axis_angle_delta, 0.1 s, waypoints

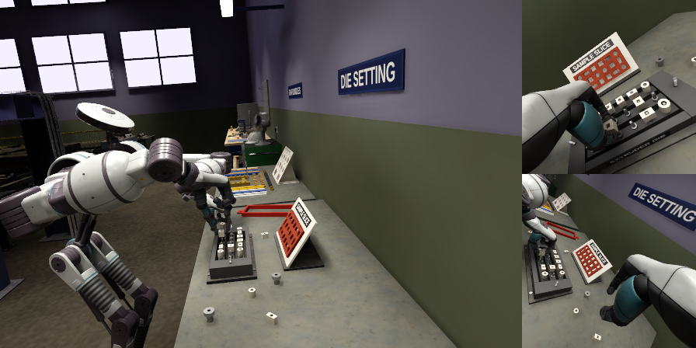R 775 -505 1183, 12 16 -98, 57 79 20, 16, tips 21 33 153, 23 84 155, 9 54 93. L 641 -103 968, 3 0 -100, -97 -24 -3, 8, tips 21 -38 153, 24 -76 155, 9 -56 79. Base. Camera 1059 -1371 1497, -17 96 -22, 98 16 -8

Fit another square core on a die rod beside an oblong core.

right position: 0.0 0.0 -0.1; rotation: 0.02 0.06 -1.00 0.7; gripper: 1.6; thumb: 0.0 0.0 0.0; index: 0.0 0.0 0.0; middle: -0.1 0.0 0.0
left position: 0.0 0.0 -0.1; rotation: -0.07 0.27 -0.96 0.1; gripper: 0.0; thumb: 0.3 -1.4 -0.3; index: 0.2 1.3 -0.4; middle: 0.0 0.0 0.0
base: 0.0 0.0 0.0
